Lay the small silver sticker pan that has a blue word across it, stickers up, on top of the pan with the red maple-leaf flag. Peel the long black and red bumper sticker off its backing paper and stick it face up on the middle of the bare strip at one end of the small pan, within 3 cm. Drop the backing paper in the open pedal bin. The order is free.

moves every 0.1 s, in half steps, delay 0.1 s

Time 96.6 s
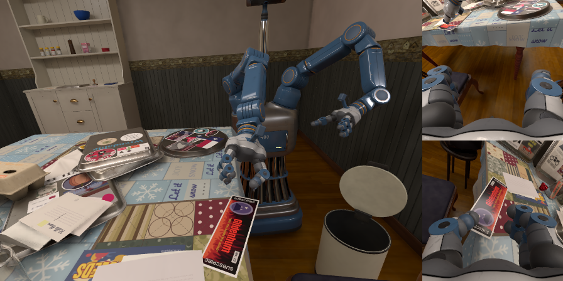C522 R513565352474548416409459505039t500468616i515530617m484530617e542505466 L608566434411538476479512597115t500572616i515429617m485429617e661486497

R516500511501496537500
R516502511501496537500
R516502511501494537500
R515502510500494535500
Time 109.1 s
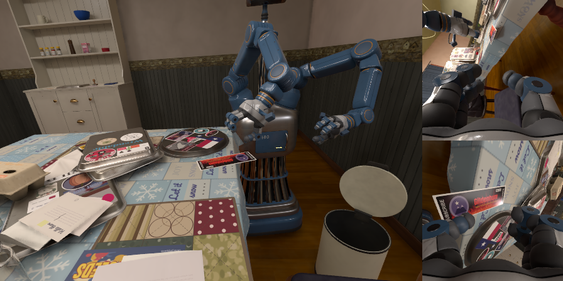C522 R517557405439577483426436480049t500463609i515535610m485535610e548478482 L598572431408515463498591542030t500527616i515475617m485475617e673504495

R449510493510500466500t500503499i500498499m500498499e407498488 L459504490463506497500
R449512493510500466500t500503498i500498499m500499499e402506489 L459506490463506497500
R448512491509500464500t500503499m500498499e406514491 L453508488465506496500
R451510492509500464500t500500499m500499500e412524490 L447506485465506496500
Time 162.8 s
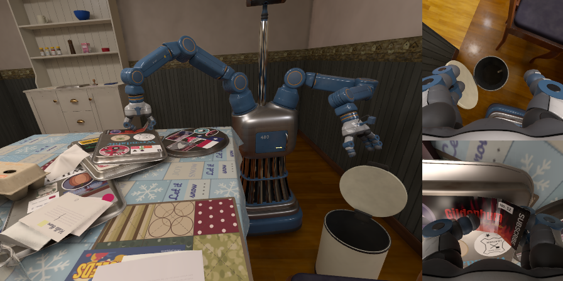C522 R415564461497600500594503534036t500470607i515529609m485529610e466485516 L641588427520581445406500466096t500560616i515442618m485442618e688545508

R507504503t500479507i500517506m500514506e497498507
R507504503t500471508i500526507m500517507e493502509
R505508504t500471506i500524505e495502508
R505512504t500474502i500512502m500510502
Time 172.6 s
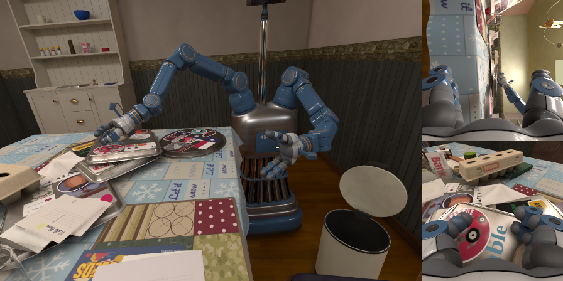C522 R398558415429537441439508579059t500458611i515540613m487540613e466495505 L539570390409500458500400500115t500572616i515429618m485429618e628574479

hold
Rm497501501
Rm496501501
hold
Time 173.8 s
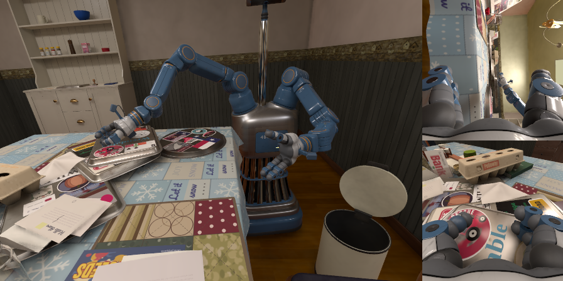C522 R399559415429537441439508579060t500458611i515540613m488541613e465495505 L539570390409500458500400500115t500572616i515429618m485429618e628574479

R514504503m493501500
R514506503
R514506503m492500500
R512504504
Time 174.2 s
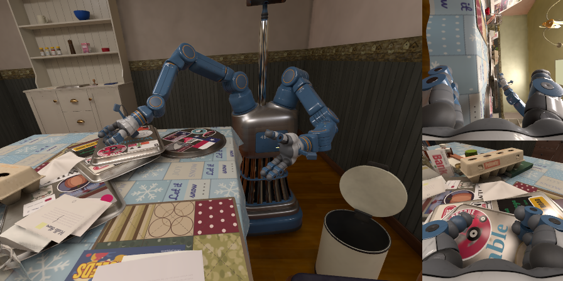C522 R402559416428537441439507579060t500458611i515540613m488542613e466494506 L539570390409500458500400500115t500572616i515429618m485429618e628574479

R508504502m492499500
R504506500m491499500
hold
Rm490499500
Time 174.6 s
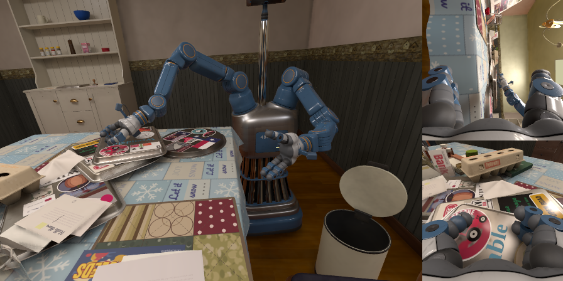C522 R403559416428537441439507579060t500458611i515540613m487541613e466493506 L539570390409500458500400500115t500572616i515429618m485429618e628574479

hold
Rm489499500
hold
R500508493m489499500
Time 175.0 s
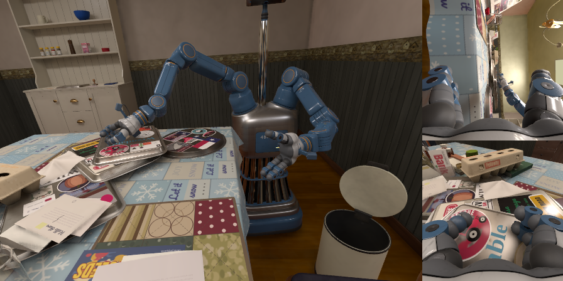C522 R403559416428537441439507579060t500458611i515540613m486541613e466493506 L539570390409500458500400500115t500572616i515429618m485429618e628574479

R499508487
R498508480
R493508476499500498500
R493510474m490499499
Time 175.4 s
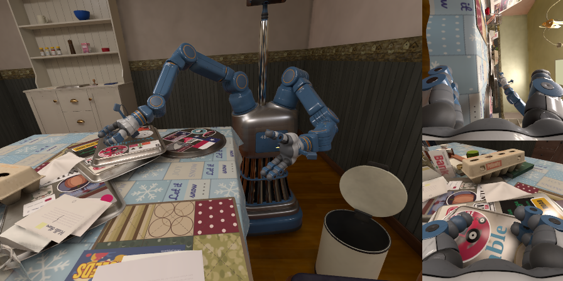C522 R402558414428537441439507579059t500458611i515540613m485541613e466494504 L539570390409500458500400500115t500572616i515429618m485429618e628574479

R495510473
R493510474
R493510474
R493510474m491500500
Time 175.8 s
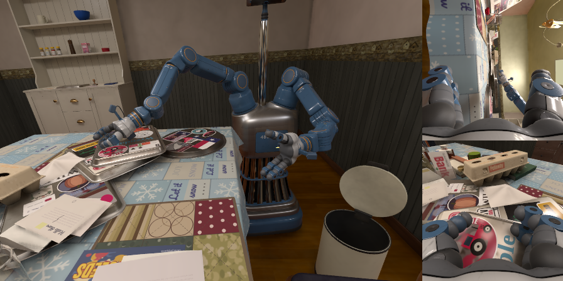C522 R400558409428537441439507579059t500458611i515540613m484540613e467497500 L539570390409500458500400500115t500572616i515429618m485429618e628574479

R493510474
R494510478m492500501
R498510485
R499510491m493500501
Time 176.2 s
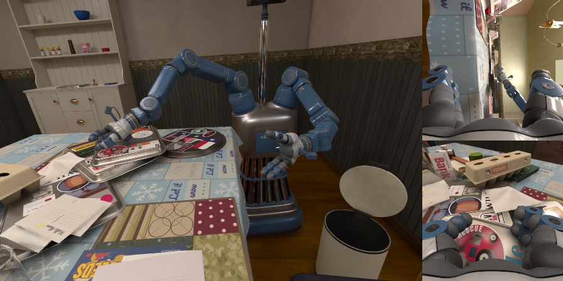C522 R399558404428537441439507579059t500458611i515540613m483541613e468501497 L539570390409500458500400500115t500572616i515429618m485429618e628574479

R500510493
hold
Rm494499500
hold
R499510491
R499510487m495499500
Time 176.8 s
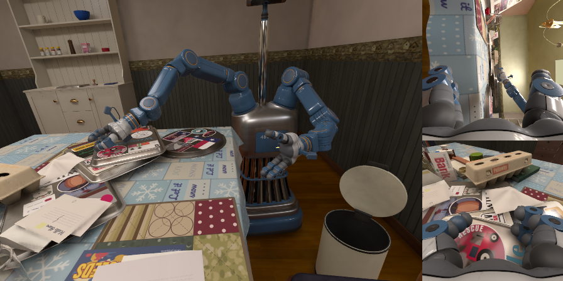C522 R399558404428537441439506579060t500458611i515540613m483541614e468501496 L539570390409500458500400500115t500572616i515429618m485429618e628574479

R499508482
R498508480
R497508479
R498508480m495499500
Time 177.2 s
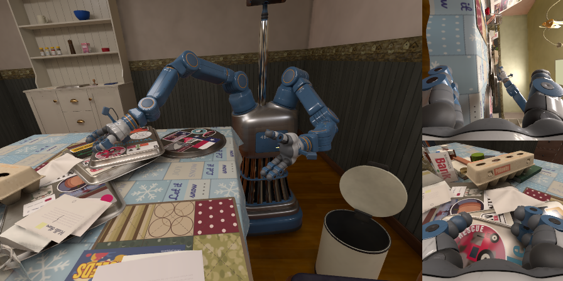C522 R398558401428537441439507579060t500458611i515540613m484541614e469503494 L539570390409500458500400500115t500572616i515429618m485429618e628574479

R498508480
R497506479
R497506479
R498504480m496498500
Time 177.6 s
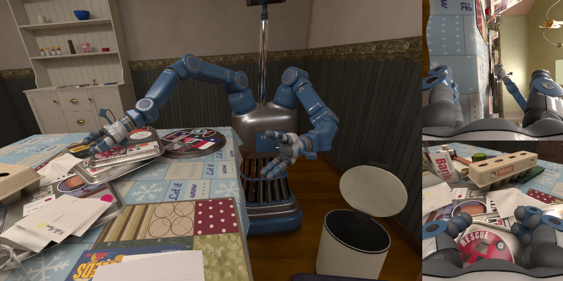C522 R398559397428537441439507579060t500458611i515540613m484541614e470506491 L539570390409500458500400500115t500572616i515429618m485429618e628574479

R501504486m497498500
R501502490
R500500493m498498500
hold
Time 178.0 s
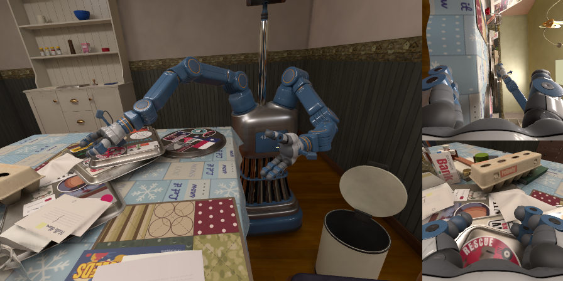C522 R397559395428537441439507579060t500458611i515540613m483541614e471509489 L539570390409500458500400500115t500572616i515429618m485429618e628574479

Rm499498499
hold
Rm500499499
R500496500
R500488500m501500500
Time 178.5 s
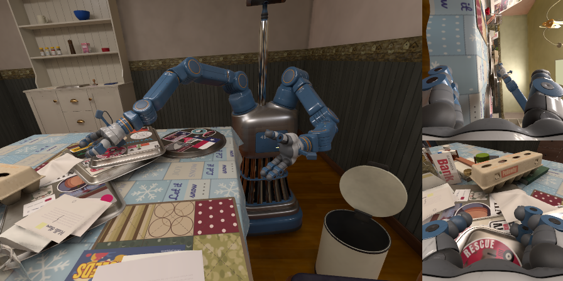C522 R397559394429537441439508579059t500458611i515540613m483539613e471509489 L539570390409500458500400500115t500572616i515429618m485429618e628574479

R500482500
R500478500m501501500
R498476501m501501500
R499476503
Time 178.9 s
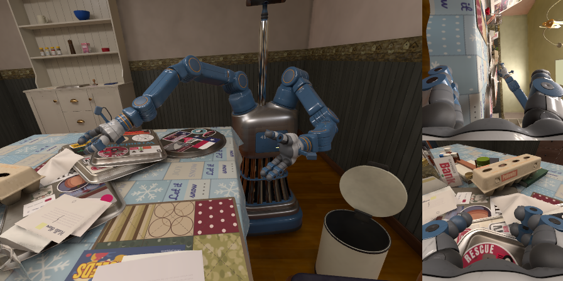C522 R397556394429537441439508579059t500458611i515540613m484539613e472507489 L539571390409500458500400500115t500572616i515429618m485429618e628574479

R501476502
R500478500
R500476500
R500478500
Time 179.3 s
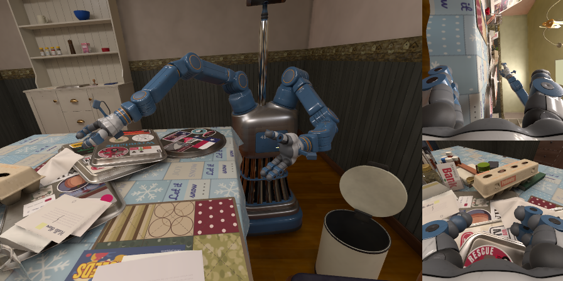C522 R397551394429537441439508579059t500458611i515540613m484540613e472505489 L539571390409500458500400500115t500572616i515429618m485429618e628574479

R500484500
R498490501
R499494503
R501496502
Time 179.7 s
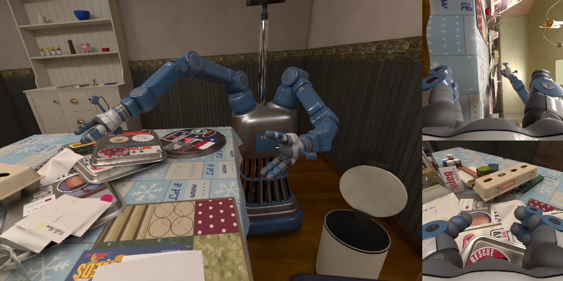C522 R397548394429537441439508579059t500458611i515540613m484540613e473503490 L539571390409500458500400500115t500572616i515429618m485429618e628574479

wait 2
Rt500499501i500501500m501501501
Rt500495504i500505503m501505503
Rt500485507i500515506m500515506
Rt500476505i500524505m500524505
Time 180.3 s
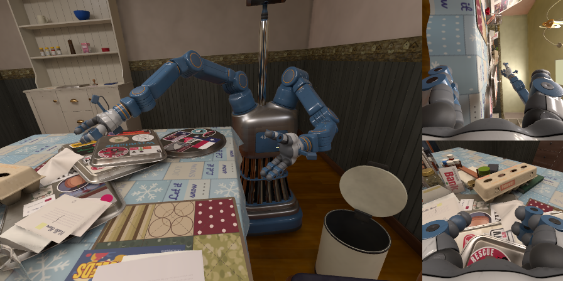C522 R397547394429537441439508579062t500457613i515541614m485542614e473503490 L539570390409500458500400500115t500572616i515429618m485429618e628574479

Rt500476501i500524502m500523502
Ri500515499
Ri500508498m500509498
Rt500496499
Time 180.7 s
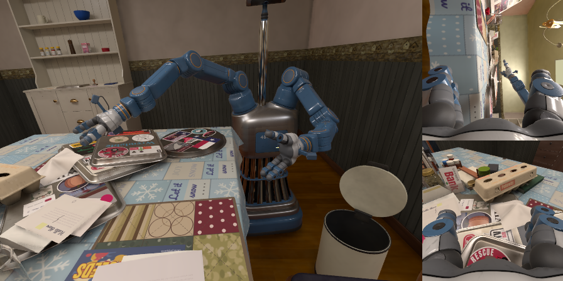C522 R397547394429537441439508579114t500431617i515568619m485568618e473503490 L539571390409500458500400500115t500572616i515429618m485429618e628574479

Rm500502499
R498498504t500501500i500498500m500497500
R493498516501496502500t500509500i500492500m500491500
R489498532500492504500t500512500i500489500m500488500
R484498547500486507500t500511499i500490499m500490499
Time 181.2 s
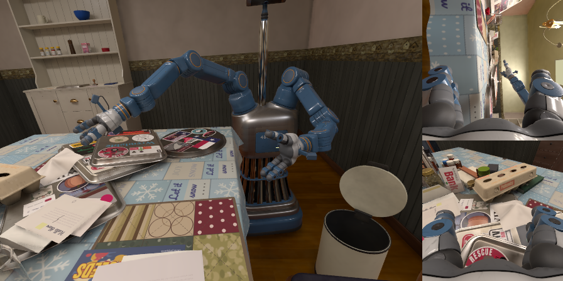C522 R396547395429537440438507578113t500431617i515566618m485566618e472502491 L539571389409500458500400500115t500572616i515429618m485429618e628574479

R480496556500482507500t500510499i500491499m500490499
R480496561500482507500t500510499i500490499m500489499
R480496561500482507500t500511500i500489500m500488500
R479496559500482507500t500512500i500489500m500488500
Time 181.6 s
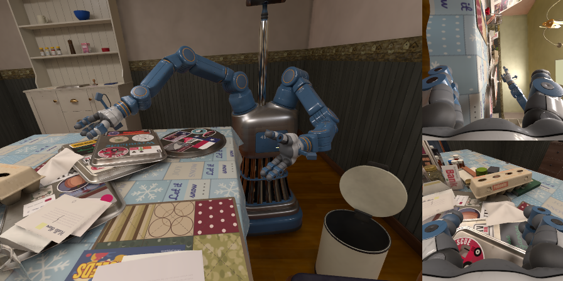C522 R393547407434533432429504570087t500444616i515554618m485553617e464497505 L539570390409500458500400500115t500572616i515429618m485429618e628574479

R479496559501482509500t500512500i500488500m500488500
R479496559501482509500t500512500i500488500m500488500
R479496559501482509500t500512500i500488500m500488500
R479498559501482509500t500512500i500488500m500488500
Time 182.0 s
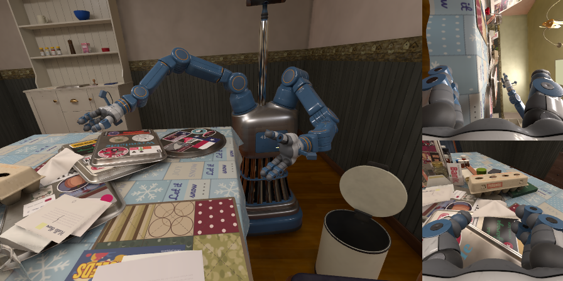C522 R389546419441530425421499561064t500456616i515543618m485542617e456498522 L539570390409500458500400500115t500572616i515429618m485429618e628574479

R479498559500480507500t500512500i500487500m500488500
R479502559500480507500t500512500i500487500m500488500
R478504560499482510500t500513500i500487500m500488500
R478506557499482510500t500513500i500486500m500487500
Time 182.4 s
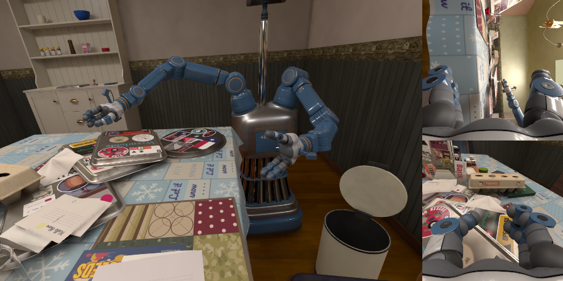C522 R384546434452527417413493548034t500471616i515528618m485527618e449508541 L539570390409500458500400500115t500572616i515429618m485429618e628574479

R478508557500482507500t500506499i500494499m500495499
R479508559500484507500t500507497i500493497m500494497
R479508559499482510500t500503499i500495499m500496499
R479510559499482510500t500503499i500496499m500497499
